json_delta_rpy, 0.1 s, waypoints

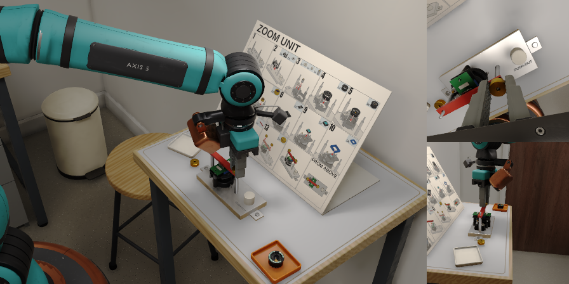R 510 -354 89, 0 0 -100, -42 -91 0, 20. Camera -96 -921 814, 54 57 -62, 72 -69 -1

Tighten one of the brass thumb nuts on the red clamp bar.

{"arm": {"position": {"x": 0.4, "y": -0.4, "z": 0.4}, "rotation": {"roll": 0.1, "pitch": 0.0, "yaw": 28.6}, "grip": 0.25}}
